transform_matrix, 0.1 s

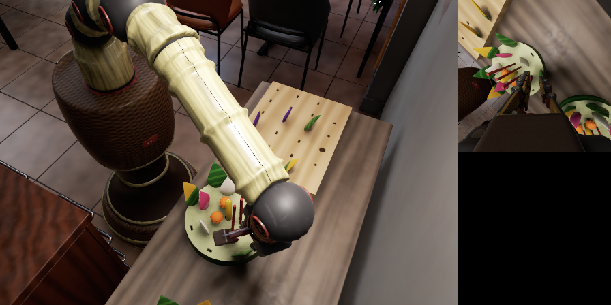R 756 -48 969, -26 11 -96, 89 -37 -28, 20. Base. Camera 935 -266 1640, -46 39 -80, 66 75 -1
matrix: 0.384 0.886 -0.260 0.756 0.923 -0.368 0.110 -0.048 0.002 -0.283 -0.959 0.969; gripper: 0.020
base: 0.000 0.000 0.000

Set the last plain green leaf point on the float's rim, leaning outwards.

matrix: 0.319 0.909 -0.268 0.737 0.948 -0.305 0.092 0.007 0.002 -0.284 -0.959 0.970; gripper: 0.023
